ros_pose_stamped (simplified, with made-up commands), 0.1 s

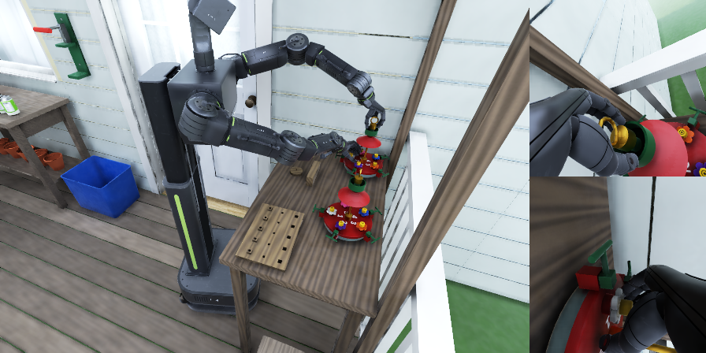R 652 154 49, 70 -12 -70, 23 97 5, 45, tips 9 12 104, 14 70 105, 3 69 105, -10 70 102, -23 71 92. L 690 141 226, -1 -1 -100, -97 -26 1, 36, tips 13 -15 105, 20 -64 105, 5 -63 105, -8 -34 51, -18 -34 46. Base. Camera 318 -921 774, -6 78 -62, 100 7 0
right_pose: {position: {x: 0.6523, y: 0.1540, z: 0.0488}, orientation: {x: 0.116, y: 0.915, z: -0.019, w: 0.386}}
right_gripper: {position: 0.0449}
right_thumb: {thumb_x: 0.0085, thumb_y: 0.0123, thumb_z: 0.1043}
right_index: {index_x: 0.0137, index_y: 0.0703, index_z: 0.1049}
right_middle: {middle_x: 0.0031, middle_y: 0.0694, middle_z: 0.1052}
right_ring: {ring_x: -0.0104, ring_y: 0.0697, ring_z: 0.1022}
right_little: {little_x: -0.0229, little_y: 0.0711, little_z: 0.0916}
left_pose: {position: {x: 0.6899, y: 0.1405, z: 0.2259}, orientation: {x: 0.792, y: -0.610, z: -0.001, w: 0.006}}
left_gripper: {position: 0.0361}
left_thumb: {thumb_x: 0.0126, thumb_y: -0.0150, thumb_z: 0.1046}
left_index: {index_x: 0.0198, index_y: -0.0639, index_z: 0.1054}
left_middle: {middle_x: 0.0047, middle_y: -0.0635, middle_z: 0.1050}
left_ring: {ring_x: -0.0077, ring_y: -0.0339, ring_z: 0.0514}
left_little: {little_x: -0.0184, little_y: -0.0339, little_z: 0.0464}
base: {forward: 0.0000, left: 0.0000, turn_left: 0.000}

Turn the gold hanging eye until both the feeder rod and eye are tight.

right_pose: {position: {x: 0.6526, y: 0.1518, z: 0.0416}, orientation: {x: 0.114, y: 0.917, z: -0.025, w: 0.382}}
right_gripper: {position: 0.0455}
right_thumb: {thumb_x: 0.0126, thumb_y: 0.0110, thumb_z: 0.1039}
right_index: {index_x: 0.0175, index_y: 0.0690, index_z: 0.1054}
right_middle: {middle_x: 0.0033, middle_y: 0.0692, middle_z: 0.1052}
right_ring: {ring_x: -0.0105, ring_y: 0.0700, ring_z: 0.1022}
right_little: {little_x: -0.0227, little_y: 0.0717, little_z: 0.0914}
left_pose: {position: {x: 0.6926, y: 0.1405, z: 0.2264}, orientation: {x: 0.930, y: -0.368, z: -0.002, w: 0.002}}
left_gripper: {position: 0.0359}
left_thumb: {thumb_x: 0.0127, thumb_y: -0.0144, thumb_z: 0.1046}
left_index: {index_x: 0.0198, index_y: -0.0636, index_z: 0.1054}
left_middle: {middle_x: 0.0047, middle_y: -0.0637, middle_z: 0.1050}
left_ring: {ring_x: -0.0087, ring_y: -0.0339, ring_z: 0.0551}
left_little: {little_x: -0.0178, little_y: -0.0332, little_z: 0.0490}
base: {forward: 0.0000, left: 0.0001, turn_left: 0.000}
